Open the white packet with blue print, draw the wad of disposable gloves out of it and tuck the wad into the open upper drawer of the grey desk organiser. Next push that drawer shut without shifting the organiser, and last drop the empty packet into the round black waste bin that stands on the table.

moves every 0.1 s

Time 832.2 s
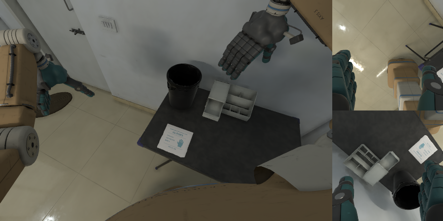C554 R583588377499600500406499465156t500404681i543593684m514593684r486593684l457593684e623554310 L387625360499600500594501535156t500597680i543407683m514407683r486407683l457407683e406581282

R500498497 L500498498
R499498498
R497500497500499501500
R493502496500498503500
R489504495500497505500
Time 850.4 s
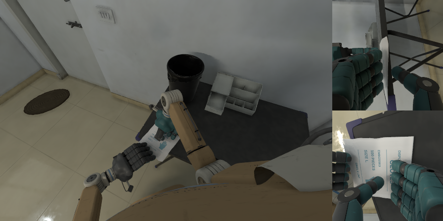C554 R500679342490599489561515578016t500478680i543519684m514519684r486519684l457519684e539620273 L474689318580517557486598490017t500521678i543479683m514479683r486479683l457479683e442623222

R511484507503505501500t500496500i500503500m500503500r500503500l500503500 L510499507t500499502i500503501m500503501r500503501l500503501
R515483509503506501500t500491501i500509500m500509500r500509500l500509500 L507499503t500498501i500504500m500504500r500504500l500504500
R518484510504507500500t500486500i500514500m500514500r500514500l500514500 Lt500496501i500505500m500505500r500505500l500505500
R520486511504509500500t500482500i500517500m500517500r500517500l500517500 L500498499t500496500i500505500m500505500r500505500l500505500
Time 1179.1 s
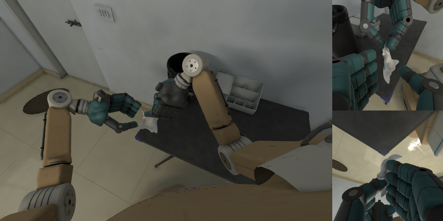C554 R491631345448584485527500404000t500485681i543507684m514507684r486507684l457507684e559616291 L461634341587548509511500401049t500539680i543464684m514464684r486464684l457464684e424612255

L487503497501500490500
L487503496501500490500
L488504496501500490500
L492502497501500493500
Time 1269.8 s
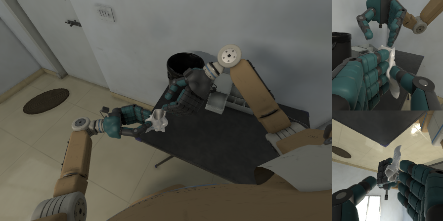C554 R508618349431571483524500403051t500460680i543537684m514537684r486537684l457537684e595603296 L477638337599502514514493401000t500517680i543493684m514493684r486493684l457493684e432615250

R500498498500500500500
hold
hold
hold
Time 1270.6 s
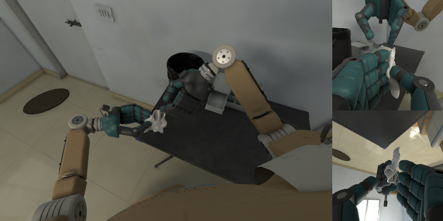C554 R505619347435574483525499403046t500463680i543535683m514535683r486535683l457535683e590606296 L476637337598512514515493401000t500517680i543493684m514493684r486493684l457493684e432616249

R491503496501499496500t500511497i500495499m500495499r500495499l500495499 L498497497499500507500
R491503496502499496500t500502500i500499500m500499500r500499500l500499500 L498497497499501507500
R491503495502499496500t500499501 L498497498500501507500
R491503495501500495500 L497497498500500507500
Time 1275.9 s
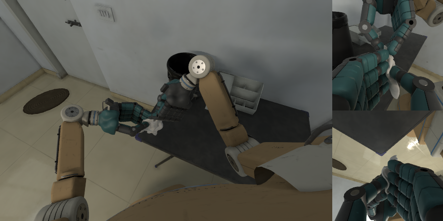C554 R495630342446583484528500404000t500487682i543510685m514510685r486510685l457510685e565616290 L474637337593535514517493402000t500517680i543493684m514493684r486493684l457493684e434617247

Rt500528484i500484493m500484493r500484493l500484493
Ri500485494m500485494r500485494l500485494
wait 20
L500498498t500476489i500512495m500512495r500512495l500512495
L500498499t500481492i500510496m500510496r500510496l500510496
Lt500486495i500508497m500508497r500508497l500508497
Lt500488495i500507497m500507497r500507497l500507497
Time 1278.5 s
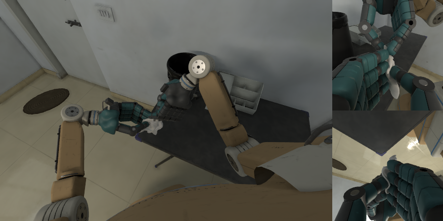C554 R495630342446583484528500404000t500488680i543509684m514509684r486509684l457509684e565616290 L474637337593535513517494402000t500518681i543492685m514492685r486492685l457492685e433616248

Lt500490496i500506497m500506497r500506497l500506497
Lt500491497i500506498m500506498r500506498l500506498
Lt500492497
Li500505498m500505498r500505498l500505498
Lt500493498
hold
Lt500494498
R499497498
R500496497500501501500
R501495497500501502500
R502495497
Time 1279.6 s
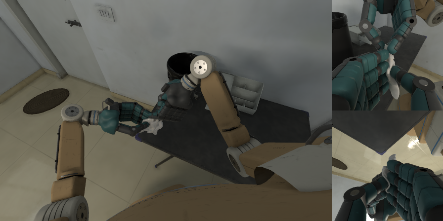C554 R495629341445582484527500404000t500488680i543509684m514509684r486509684l457509684e566616289 L474637337593535513516494402000t500518681i543492685m514492685r486493685l457493685e434616248

R501496498500500501500 Lr500504498l500504498
hold
hold
R500497499
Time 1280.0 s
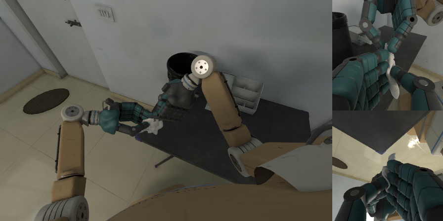C554 R495629341444582484527500404000t500488680i543509684m514509684r486509684l457509684e567616290 L474637337593535513516494402000t500518681i543493685m514492685r486493684l457493684e434616248

R501495499500500501500
R502494498499500502500
R502494498499500502500
hold
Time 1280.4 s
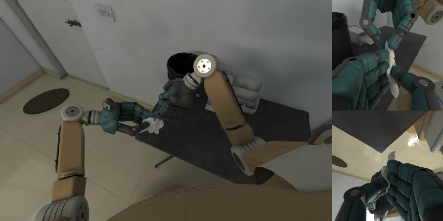C554 R496627341443580483527500404000t500488680i543509684m514509684r486509684l457509684e570615290 L474637337593535513516494402000t500518681i543493685m514492685r486493684l457493684e434616248

hold
hold
R501496499500500501500
R502494499500500502500
R502494499500500502500
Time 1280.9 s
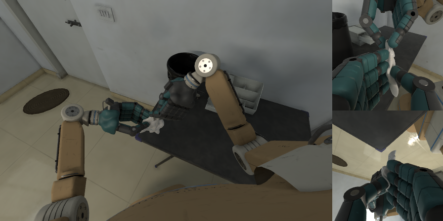C554 R496626341442579483527500404000t500488680i543509684m514509684r486509684l457509684e572615291 L474637337593535513516494402000t500518681i543493685m514492685r486493684l457493684e434616248

R502494499
R502495499500500501500
hold
hold
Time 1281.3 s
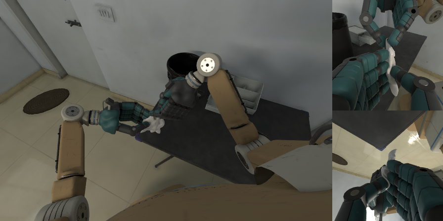C554 R496625341440579483527500404000t500488680i543509684m514509684r486509684l457509684e573614291 L474636337593535513516494402000t500519681i543493684m514493685r486493684l457493684e434616248

hold
R501496499500501501500
R502494499
R503493499499500502500
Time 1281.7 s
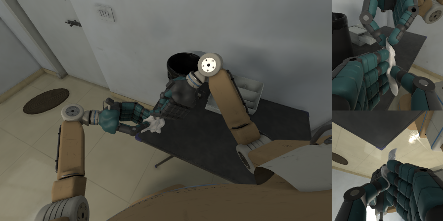C554 R497624341439578483526500404000t500488680i543509684m514509684r486509684l457509684e574614291 L474636337593535513516494402000t500519681i543493684m514493684r486493684l457493684e434616248

R503493499499500502500
hold
hold
hold
R500499499
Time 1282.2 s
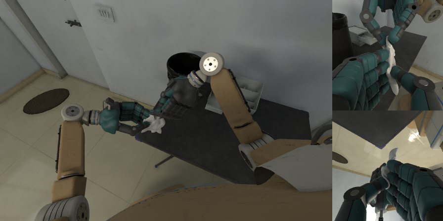C554 R497623341438577483526500404000t500488680i543509684m514509684r486509684l457509684e576613292 L474636337593535513516494402000t500519681i543493684m514493684r486493684l457493684e434616248

R499502499
R498503499
R498503499
hold
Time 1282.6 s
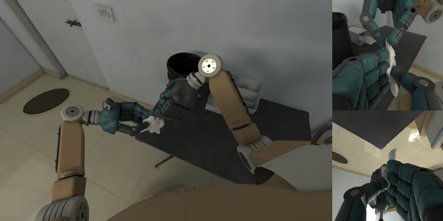C554 R496625341438577483526500404000t500488680i543509684m514509684r486509684l457509684e575614290 L474637337593535513516494402000t500519681i543493684m514493684r486493684l457493684e434616248

R500499499
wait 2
Lt500495498i500502499m500502499r500502499l500502499
Lt500500499i500494499m500494499r500494499l500494499
Lt500506499i500487499m500487499r500487499l500487499
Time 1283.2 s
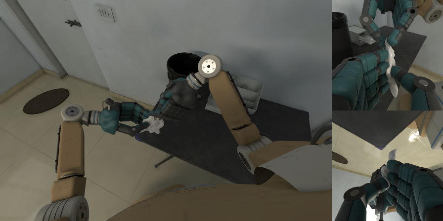C554 R496626341438577483526500404000t500488680i543509684m514509684r486509684l457509684e575614290 L474637337593535513516494402001t500519681i543491684m514491684r486491684l457491684e434616248

Lt500509500i500487499m500487499r500487499l500487499
Lt500509500i500488500m500487500r500488500l500488500
Lt500506500m500493500
Lt500503500
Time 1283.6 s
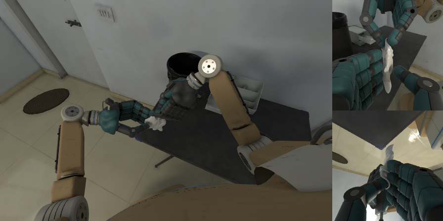C554 R496626341438577483526500404000t500488680i543509684m514509684r486509684l457509684e575614290 L474637337593535513516494402025t500527680i543476684m514476684r486476684l457476684e433616248

hold
hold
hold
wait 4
L498498498t500505500i500495500m500495500r500495500l500495500
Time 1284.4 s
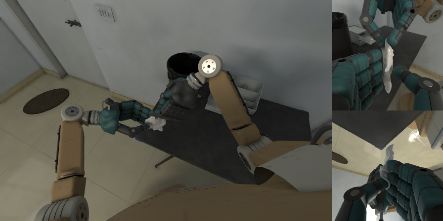C554 R496626341438577483526500404000t500488680i543509684m514509684r486509684l457509684e575614290 L474637337593535513516494402026t500527681i543476684m514476684r486476684l457476684e433616248

L496498498t500509500i500491500m500491500r500491500l500491500
L493498498
L490497497
L488497497
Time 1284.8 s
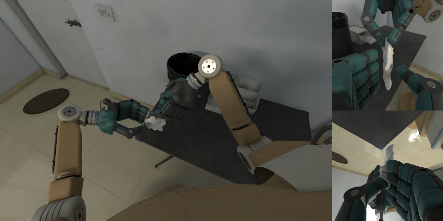C554 R496626341438577483526500404000t500488680i543509684m514509684r486509684l457509684e575614290 L471636336593535513516494402041t500535681i543467684m514467684r486467684l457467684e431616248

L487497497
L488498497500500499500t500502500i500499500m500499500r500499500l500499500
L488499496500500497500
L488501496501500496500
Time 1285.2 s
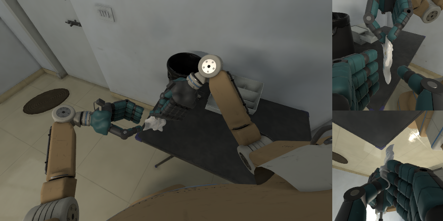C554 R496626341438577483526500404000t500488680i543509684m514509684r486509684l457509684e575614290 L466636335593533513516493402044t500537681i543466684m514466684r486466684l457466684e427616247

L487502495501500495500
L487503495501500494500
L486505495501500493500
L487506495501500493500
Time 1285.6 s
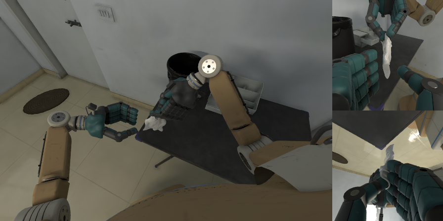C554 R496626341438577483526500404000t500488680i543509684m514509684r486509684l457509684e575614290 L461638334596526513516494401045t500537681i543466684m514466684r486466684l457466684e422615246

L488506494501500493500
L489505494501500493500
L489506494501500492500
L491504496501500494500
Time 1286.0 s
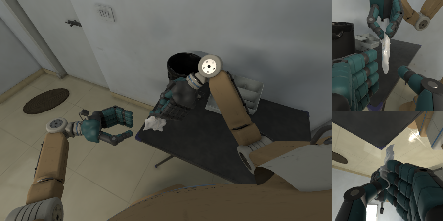C554 R497626341438577483526500404000t500488680i543509684m514509684r486509684l457509684e575614290 L455641332598513514515493401045t500537681i543466684m514466684r486466684l457466684e418614247

hold
hold
hold
hold
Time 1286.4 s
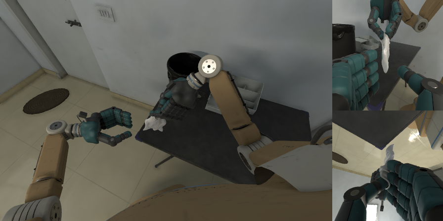C554 R497626341438577483526500404000t500488680i543509684m514509684r486509684l457509684e575614290 L454641332598511514514493401045t500537681i543466684m514466684r486466684l457466684e417613247

hold
L508509501500500497500t500497500i500504500m500504500r500504500l500504500
L515519503500501495500t500497499i500502499m500502499r500502499l500502499
L519522504501502494500t500488497i500505499m500505499r500505499l500505499
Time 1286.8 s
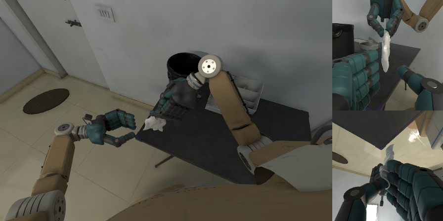C554 R497626341438577483526500404000t500488680i543509684m514509684r486509684l457509684e575614290 L459647333599506513513493401041t500535680i543469683m514469683r486469683l457469683e419612251

L517519504501501495500t500495500i500505500m500505500r500505500l500505500
L516515502500501497500t500496500
L515510501500501498500t500497501i500504500m500504500r500504500l500504500
L515505501t500496501i500504500m500504500r500504500l500504500
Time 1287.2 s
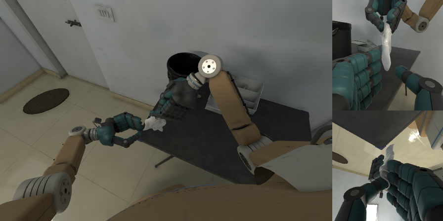C554 R497626341438577483526500404000t500488680i543509684m514509684r486509684l457509684e575614290 L466654334599499511511493401030t500530680i543474683m514474683r486474683l457474683e422607261

L515502501t500498500i500501500m500501500r500501500l500501500
L513499500t500492498i500504499m500504499r500504499l500504499
L512498499t500498500i500502500m500502500r500502500l500502500
L507498499t500496499
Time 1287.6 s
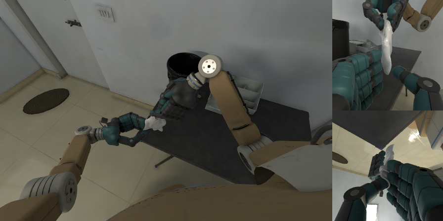C554 R497626341438577483526500404000t500488680i543509684m514509684r486509684l457509684e575614290 L471654335599500511511493401023t500525680i543477683m514477683r486477683l457477683e425608262

Lt500501501
L500497498
hold
hold
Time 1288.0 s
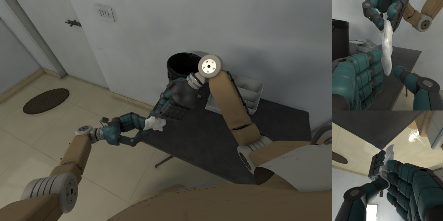C554 R496626341438577483526500404000t500488680i543509684m514509684r486509684l457509684e575614290 L471654335599500511511493401024t500526680i543477683m514477683r486477683l457477683e425608261

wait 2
L499498498t500497500i500502500m500502500r500502500l500502500
L499499498t500495500i500504500m500504500r500504500l500504500
Lt500495500i500504500m500504500r500504500l500504500
Lt500495500i500504500m500504500r500504500l500504500
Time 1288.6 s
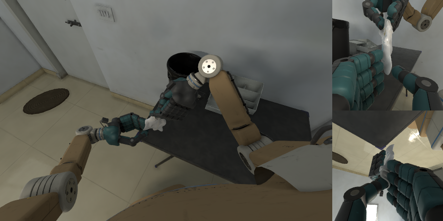C554 R496626341438577483526500404000t500488680i543509684m514509684r486509684l457509684e575614290 L471655335599500511511493401016t500523680i543480683m514480683r486480683l457480683e425608262

Lt500495500i500504500m500504500r500504500l500504500
Lt500495500i500504500m500504500r500504500l500504500
Lt500495500i500504500m500504500r500504500l500504500
Lt500495500i500504500m500504500r500504500l500504500
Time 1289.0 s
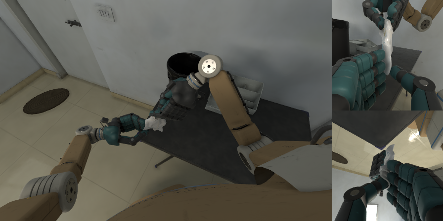C554 R496626341438577483526500404000t500488680i543509684m514509684r486509684l457509684e575614290 L471655335599500511511493401007t500518680i543485683m514485683r486485683l457485683e425608262

Lt500495500i500504500m500504500r500504500l500504500
Lt500495500i500504500m500504500r500504500l500504500
Lt500495500i500505500m500505500r500505500l500505500
Lt500495500i500505500m500505500r500505500l500505500
Lt500494500i500505500m500505500r500505500l500505500
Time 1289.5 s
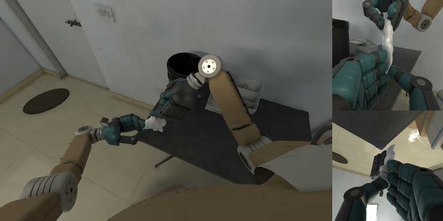C554 R496626341438577483526500404000t500488680i543509684m514509684r486509684l457509684e575614290 L471655335599500511511493401000t500514681i543490684m514490684r486490684l457490684e425608262

Lt500499499i500505500m500500499r500505500l500505500
Li500506500r500506500l500506500
Lt500487495i500506498m500506498r500506498l500506498
Lt500477489i500509496m500509496r500509496l500509496
Lt500469484i500512494m500512494r500512494l500512494
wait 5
L499497497
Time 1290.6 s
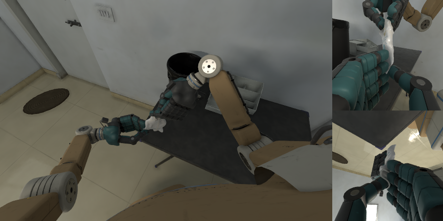C554 R496626341438577483526500404000t500488680i543509684m514509684r486509684l457509684e575614290 L471655335599500511511493401000t500514681i543492684m514492684r486493684l457493684e425608262

hold
hold
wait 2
R502496499500500501500
R504494500499500503500
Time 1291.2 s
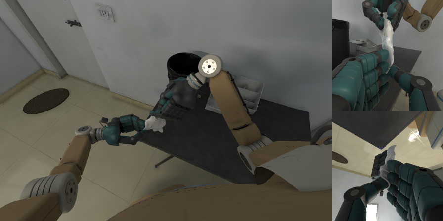C554 R497625341438576483526500404000t500488680i543509684m514509684r486509684l457509684e576614290 L471655335599500511511493401000t500514681i543492684m514492684r486493684l457493684e425608262

R505493500499500503500
R505492500499500503500
R505492500499500503500
R504493500500501503500
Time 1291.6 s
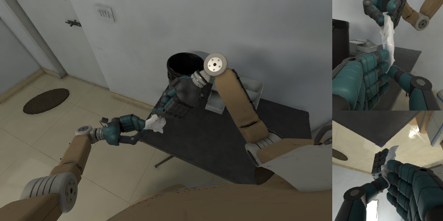C554 R499623342434573482526499404000t500488680i543509684m514509684r486509684l457509684e582612291 L471654335599500511511493401000t500514681i543492684m514492684r486493684l457493684e425608262

R502494500500501502500
R501496499500500501500
hold
hold
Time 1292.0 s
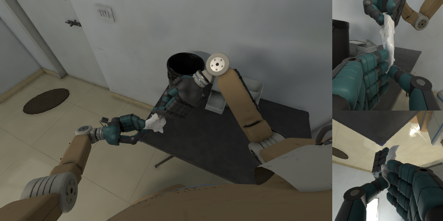C554 R499622342433572482526500403000t500488680i543509684m514509684r486509684l457509684e583611291 L471654335599500511511493401000t500513681i543492684m514492684r486492684l457492684e425608262

R503495499500500501500
R505492500500500502500
R507491501499500502500
R506490500499500502500
